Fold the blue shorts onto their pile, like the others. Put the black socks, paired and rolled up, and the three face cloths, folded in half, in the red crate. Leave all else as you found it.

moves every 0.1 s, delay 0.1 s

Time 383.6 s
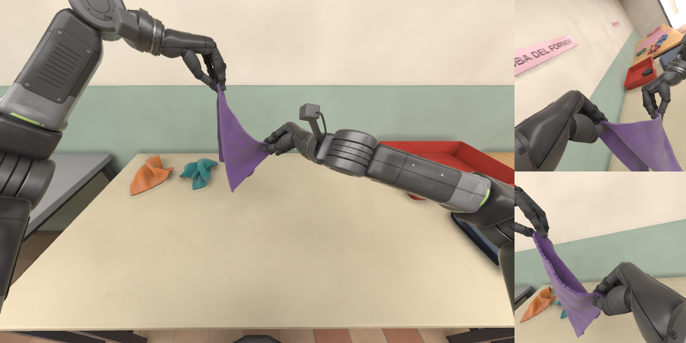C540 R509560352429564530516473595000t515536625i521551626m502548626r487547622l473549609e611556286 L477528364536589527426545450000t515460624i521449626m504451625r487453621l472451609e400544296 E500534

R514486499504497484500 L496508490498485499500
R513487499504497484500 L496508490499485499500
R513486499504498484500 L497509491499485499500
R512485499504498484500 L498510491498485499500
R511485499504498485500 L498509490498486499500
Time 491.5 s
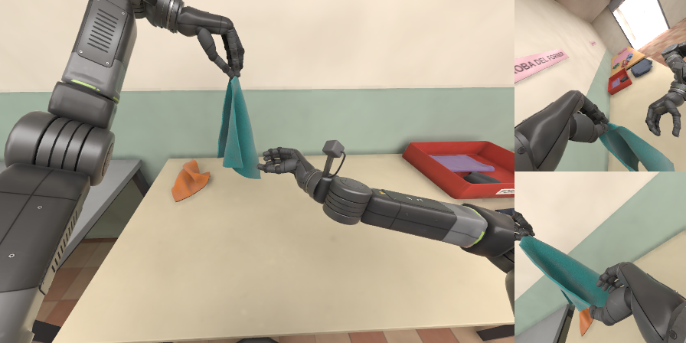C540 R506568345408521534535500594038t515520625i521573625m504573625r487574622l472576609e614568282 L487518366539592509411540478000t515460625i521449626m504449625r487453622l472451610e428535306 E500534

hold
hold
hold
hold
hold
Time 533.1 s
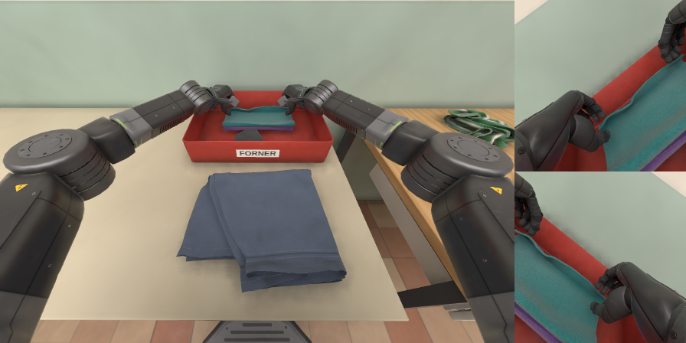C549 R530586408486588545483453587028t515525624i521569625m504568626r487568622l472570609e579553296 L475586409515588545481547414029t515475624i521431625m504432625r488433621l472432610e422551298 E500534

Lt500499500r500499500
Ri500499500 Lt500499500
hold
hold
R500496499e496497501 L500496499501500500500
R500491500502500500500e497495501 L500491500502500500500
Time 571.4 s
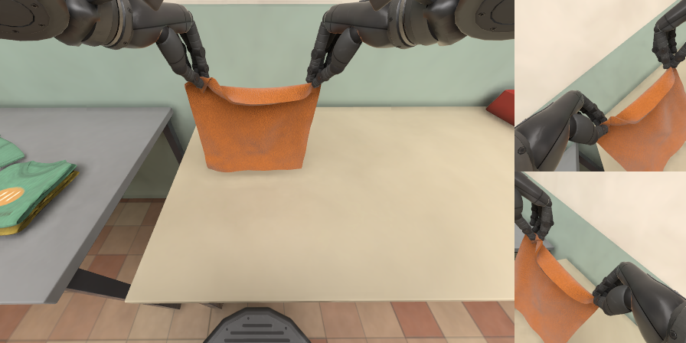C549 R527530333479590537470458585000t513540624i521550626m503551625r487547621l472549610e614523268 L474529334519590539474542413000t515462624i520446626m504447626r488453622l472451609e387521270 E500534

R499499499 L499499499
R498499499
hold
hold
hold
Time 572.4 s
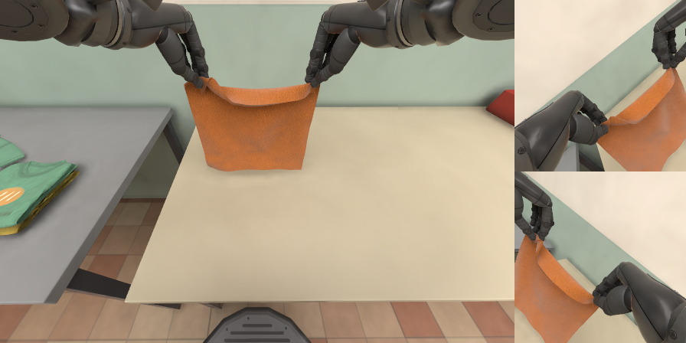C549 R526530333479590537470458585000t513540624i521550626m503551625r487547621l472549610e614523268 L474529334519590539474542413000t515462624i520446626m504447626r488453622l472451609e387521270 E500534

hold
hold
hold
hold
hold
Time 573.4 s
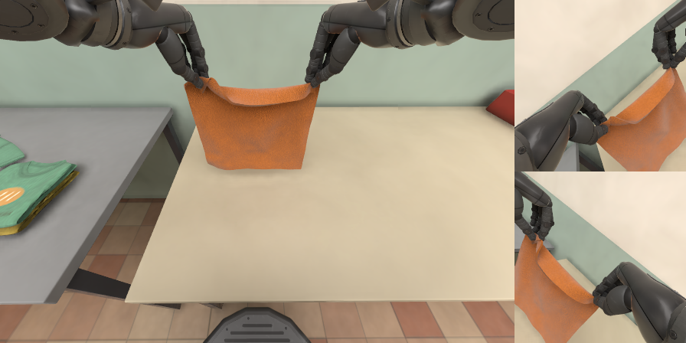C549 R526530333479590537470458585000t513540624i521550626m503551625r487547621l472549610e614523268 L474529334519590539474542413000t515462624i520446626m504447626r488453622l472451609e387521270 E500534

hold
hold
hold
hold
hold
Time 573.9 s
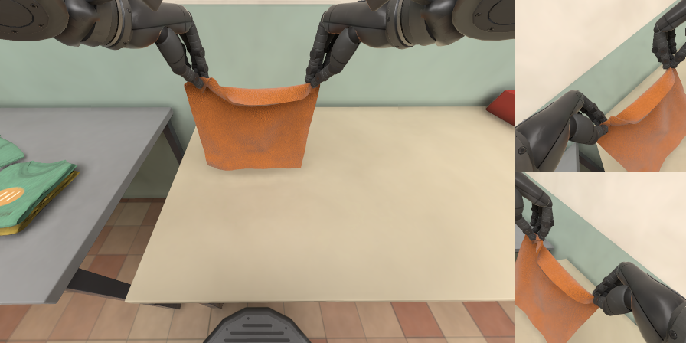C549 R526530333479590537470458585000t513540624i521550626m503551625r487547621l472549610e614523268 L474529334519590539474542413000t515462624i520446626m504447626r488453622l472451609e387521270 E500534

hold
hold
R500497498 L500497498
R500490497e498503504 L500490497e502504506
R500482496501500500500e496503507 L500482496501500500500e504504509
R500475497e494499507 L500475496e506499509
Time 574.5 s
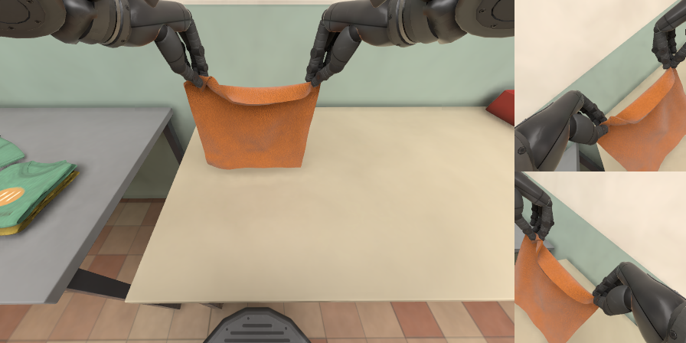C549 R526528333479590538470458585000t513540624i521550626m503551625r487547621l472549610e613525270 L474528334519590539474543413000t515462624i520446626m504447626r488453622l472451609e387523272 E500534

R500470497501500500500e492493506 L500470497e507493507
R500472498e492492504 L500472498e508492505
R500475499e493490503 L500475500e508491503
R500480500e494490501 L500480500e506490501
R500481500e494489500 L500480500e505489500
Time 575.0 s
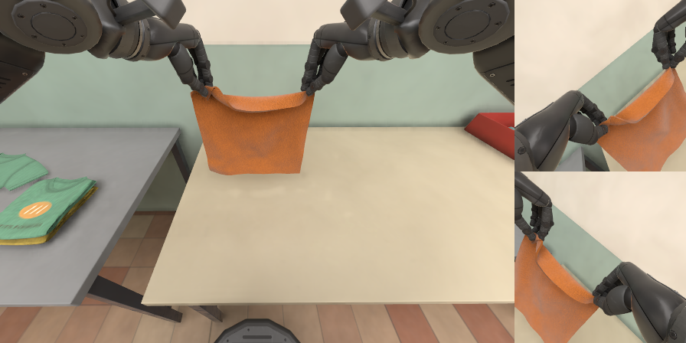C544 R526530343479590538469457585000t513540624i521550626m503551625r487547621l472549610e610537282 L474530343519590539474543414000t515462624i520446626m504447626r488453622l472451609e391535284 E500534

R500478500e494487499 L500478500e506488500
R500477500e493488500 L500477500e507489501
R500477500e491490502 L500478500e508491502
R500481501499500500500e492492502 L500481501e508493502
R500489501e493497502 L500489501e507499502
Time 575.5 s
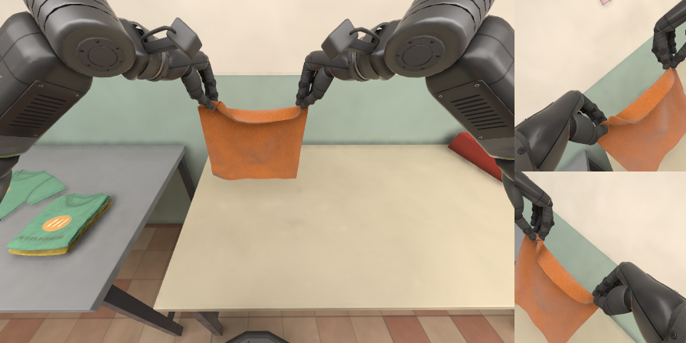C540 R527535351479590538469457585000t513540624i521550626m503551625r487547621l472549610e606546290 L474534352519590539474543414000t515462624i520446626m504447626r488453622l472451609e395544293 E500534

R500497501e493505504 L500496501499500500500e507506504
Re495507503 L500500500e504506504
Le502503502
hold
hold
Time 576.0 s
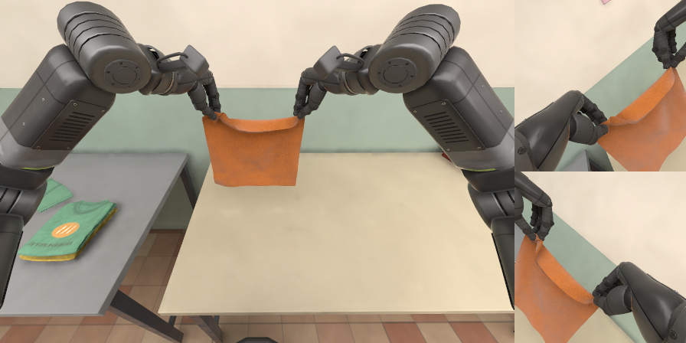C540 R527537353479590537469458585000t513540624i521550626m503551625r487547621l472549610e604551292 L474537354519591538474542413000t515462624i520446626m504447626r488453622l472451609e397549295 E500534

hold
R500498499
B500497500
B500493500
B500490500
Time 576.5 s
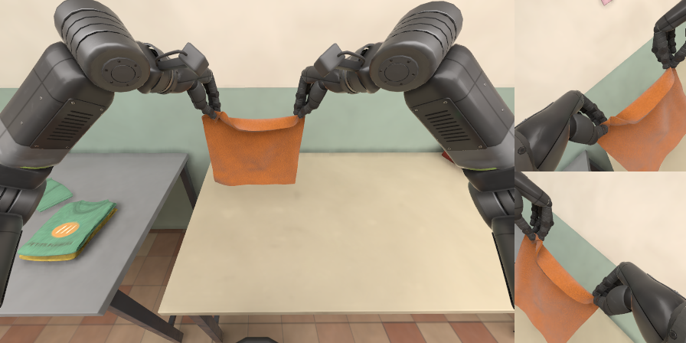C540 R527537353479590538469458585000t513540624i521550626m503551625r487547621l472549610e605551292 L474537354519590538474542413000t515462624i520446626m504447626r488453622l472451609e397549295 E500534

B500486499
B500482499
B500478500
L502498499 B500475500
B500471499
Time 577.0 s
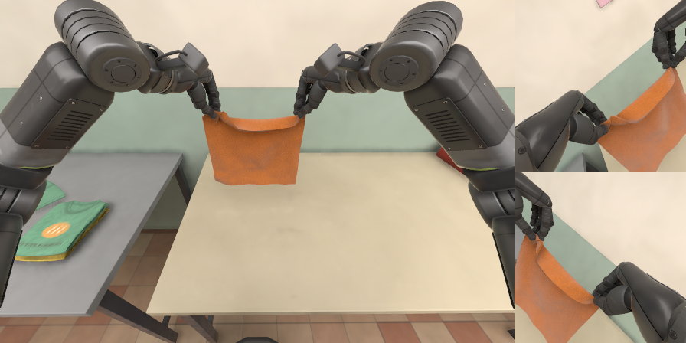C540 R527537353479590538469458585000t513540624i521550626m503551625r487547621l472549610e605551292 L474537354519590538474542413000t515462624i520446626m504447626r488453622l472451609e397549295 E500534

B500468499
B500465499
B500461499
B500458499
B500455499
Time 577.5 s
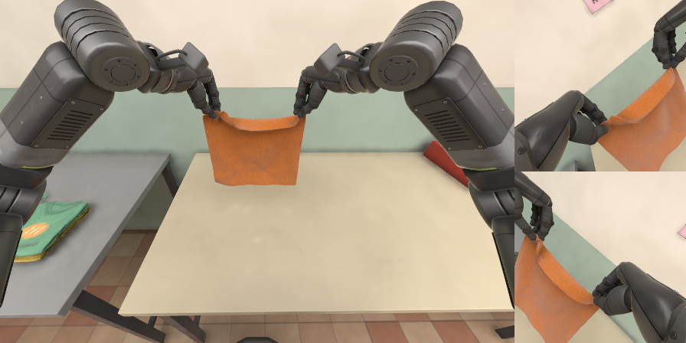C540 R527537353479590538469457585000t513540624i521550626m503551625r487547621l472549610e605551292 L474537354519590538474542413000t515462624i520446626m504447626r488453622l472451609e397549295 E500534

B501451499
B501450498
B500447498
B500444499
B500442499
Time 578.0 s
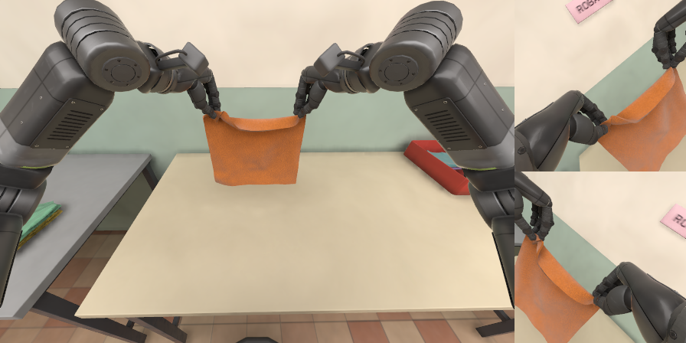C540 R527537353479590538469458585000t513540624i521550626m503551625r487547621l472549610e604550292 L474537354519590538474542413000t515462624i520446626m504447626r488453622l472451609e397549295 E500534

B500439498
B500438498
B500436499
B500435499
B500432498
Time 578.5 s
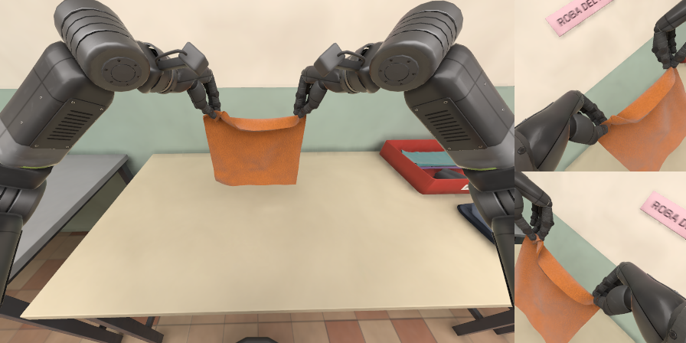C540 R527537353479590538469458585000t513540624i521550626m503551625r487547621l472549610e605551292 L474537354519590538474542413000t515462624i520446626m504447626r488453622l472451609e397549295 E500534

B500433498
B501431498
B501431498
B500429498
B500429498
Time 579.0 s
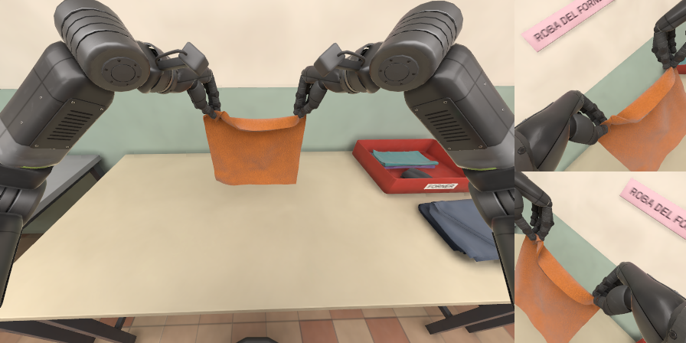C540 R527537353479590538469457585000t513540624i521550626m503551625r487547621l472549610e608551292 L474537354519590538474542413000t515462624i520446626m504447626r488453622l472451609e401549295 E500534

B500429498
B500428498
B500429498
B500429498
B500430499
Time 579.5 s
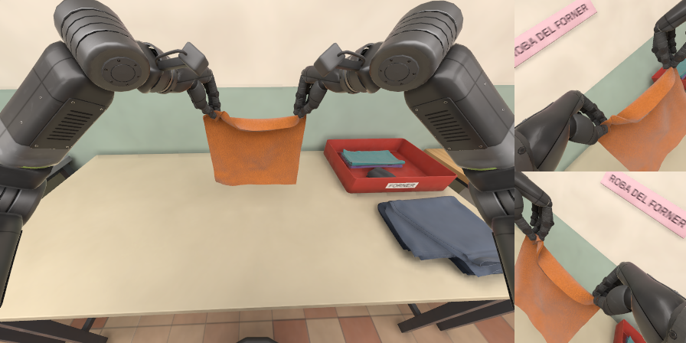C540 R527537353479590538469457585000t513540624i521550626m503551625r487547621l472549610e608550292 L474537354519590538474542413000t515462624i520446626m504447626r488453622l472451609e401549295 E500534

B501431499
B501433498
B500434498
B500435498
B500435498
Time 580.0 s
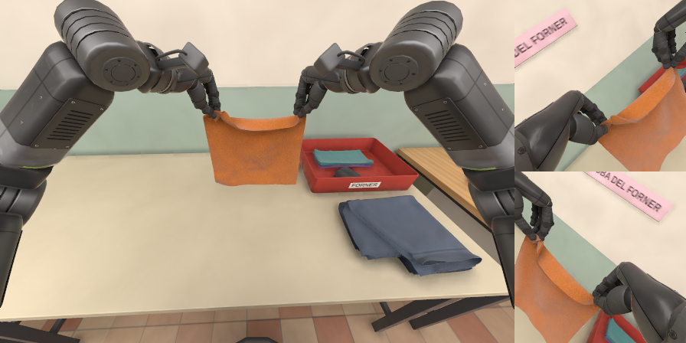C540 R527537353479590538469458585000t513540624i521550626m503551625r487547621l472549610e608551292 L474537354519591538474542413000t515462624i520446626m504447626r488453622l472451609e400549295 E500534

B500437498
B500439499
B500442499
B500446499
B500448498
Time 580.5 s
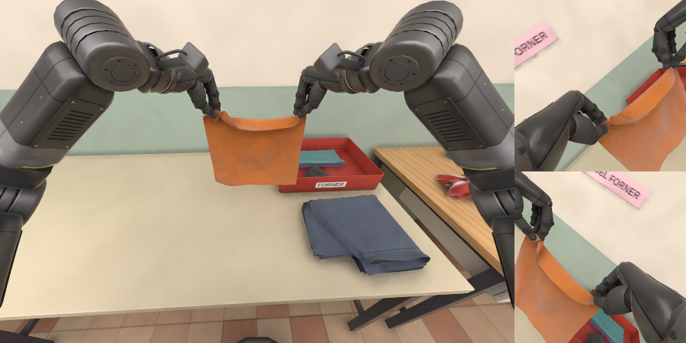C540 R526537353479590538470457585000t513540624i521550626m503551625r487547621l472549610e604551292 L474537354519591538474542413000t515462624i520446626m504447626r488453622l472451609e396549295 E500534

B500450498
B500452499
B501455499
B501458499
B500462499
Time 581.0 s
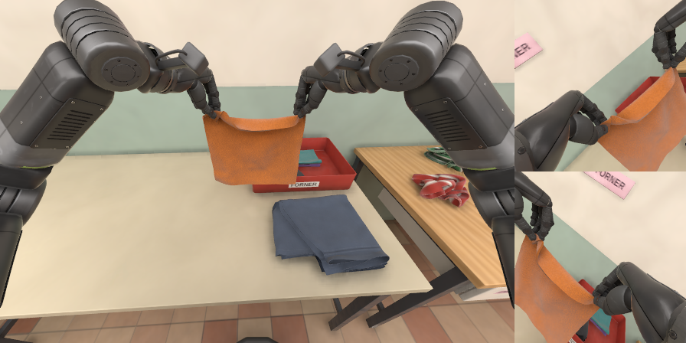C540 R526537353479590538470457585000t513540624i521550626m503551625r487547621l472549610e604551293 L474537354519590538474542413000t515462624i520446626m504447626r488453622l472451609e396549295 E500534

B500465499
B500469499
B500472499
B500475500
B500479500
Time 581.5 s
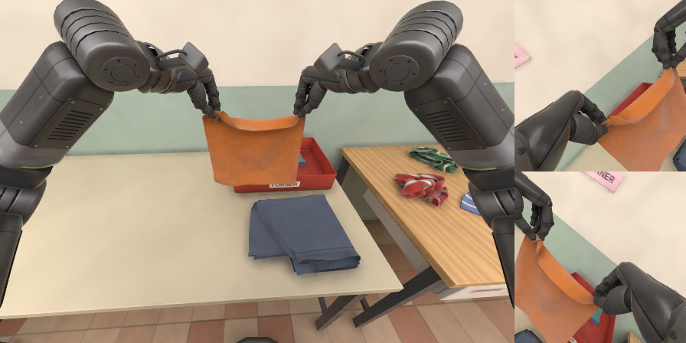C540 R526537353479590538469457585000t513540624i521550626m503551625r487547621l472549610e605551293 L474537354519590538474542413000t515462624i520446626m504447626r488453622l472451609e398549295 E500534

B500483500
B500487499
B500490499
B500493500
hold
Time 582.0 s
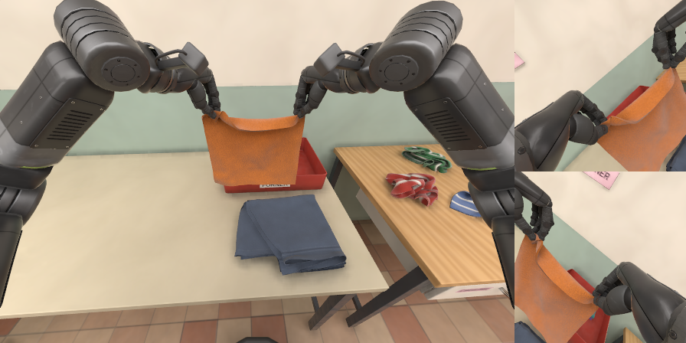C540 R526537353479590538469457585000t513540624i521550626m503551625r487547621l472549610e604551292 L474537354519590538474542413000t515462624i520446626m504447626r488453622l472451609e396549295 E500534

hold
hold
hold
hold
hold
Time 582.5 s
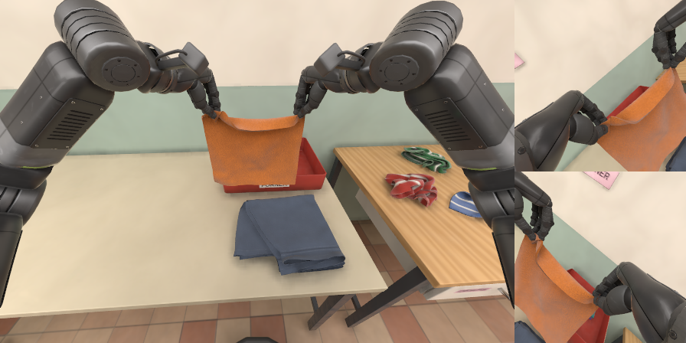C540 R527537353479590538469457585000t513540624i521550626m503551625r487547621l472549610e604551292 L474537354519590538474542413000t515462624i520446626m504447626r488453622l472451609e397549295 E500534

hold
B502496501
B507486504
B515473507
B521461510
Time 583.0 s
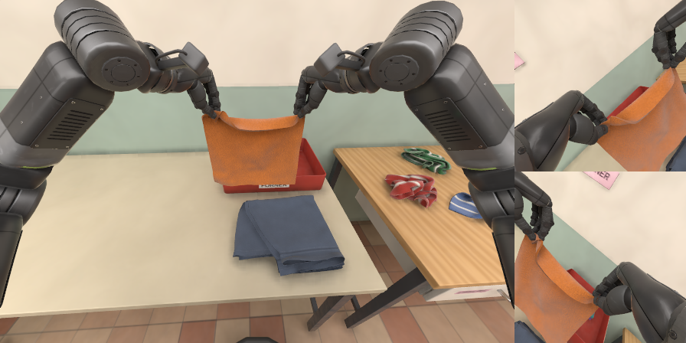C539 R527537354480590538469457585000t513540624i521550626m503551625r487547621l472549610e608551295 L475537354519590539474543413000t515462624i520446626m504447626r488453622l472451609e401549297 E500534

B524455512
B524455512
B522460510
B516471507
B507486504
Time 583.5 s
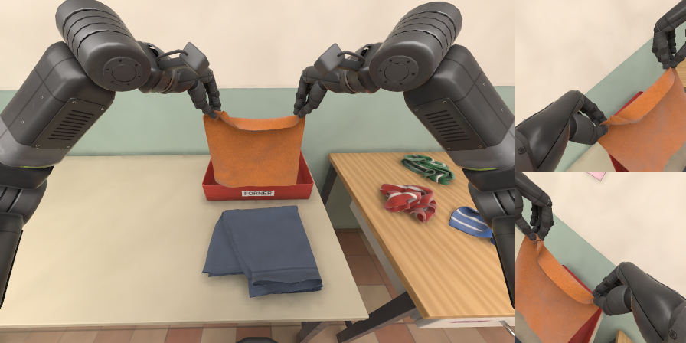C540 R526537353479590537470458585000t513540624i521550626m503551625r487547621l472549610e603550293 L474537354518591538473542413000t515462624i520446626m504447626r488453622l472451609e396549295 E500534

hold
hold
hold
hold
hold
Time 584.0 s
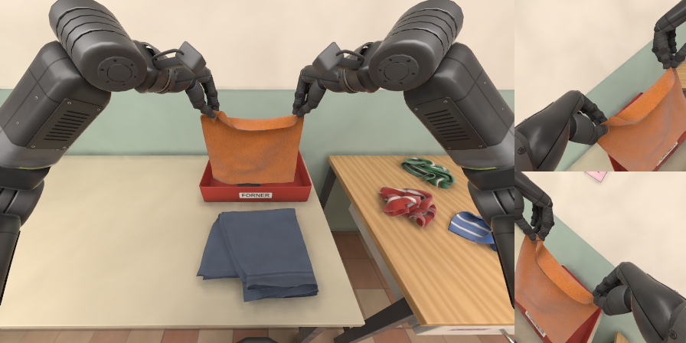C540 R527537353479590538469457585000t513540624i521550626m503551625r487547621l472549610e605551293 L474537354519590538474542413000t515462624i520446626m504447626r488453622l472451609e398549296 E500534

hold
hold
hold
hold
hold
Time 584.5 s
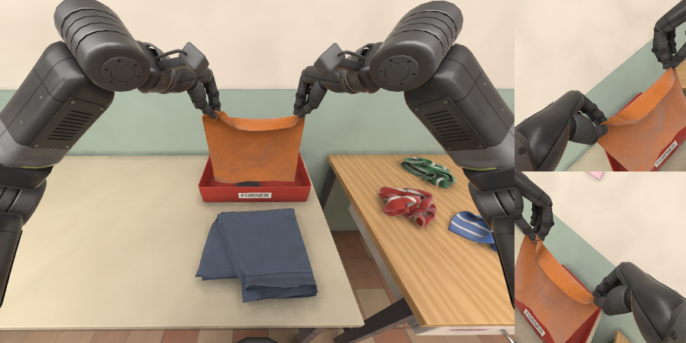C540 R527537353479590538469457585000t513540624i521550626m503551625r487547621l472549610e604551293 L474537354519590538474542413000t515462624i520446626m504447626r488453622l472451609e397549295 E500534

hold
hold
hold
R500498507501501500500 L500499507501500500500
R500498516502501500500 L499498516502499500500
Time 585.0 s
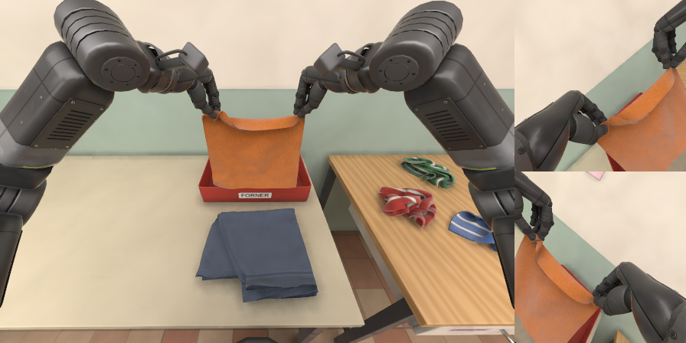C540 R527537355479590538470457585000t513540624i521550626m503551625r487547621l472549610e604551293 L474537355519590539474543414000t515462624i520446626m504447626r488453622l472451609e397549295 E500534

R500499524502502501500 L499499524503499499500
R500499527503502501500 L499498527503499499500
R499498530504502501500 L499498530503498499500
R500497533504503501500 L500497533504498499500
R500497536504503501500 L499498536505498499500
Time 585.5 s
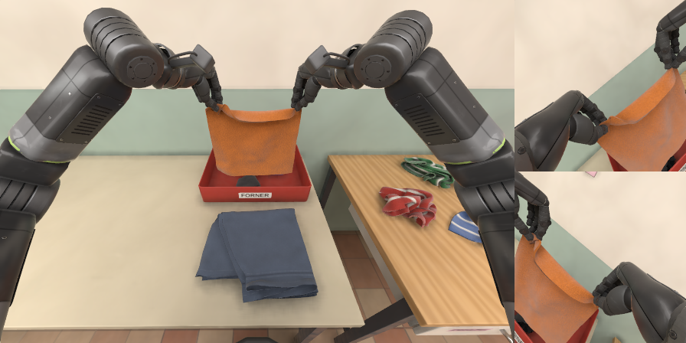C540 R527536368479588543473453584000t513540624i521550626m503551625r487547621l472549610e599552296 L474536368519588543476546415000t515462624i520446626m504447626r488453622l472451609e402551298 E500534

R500497538505503501500 L499498538505499500500
R500498540505503501500 L499498540505498499500
R500498540505503501500e482497509 L499497540505498499500e516498508
R500497539505503501500 L499497539505498499500
R500496538505503501500 L498496538505498499500
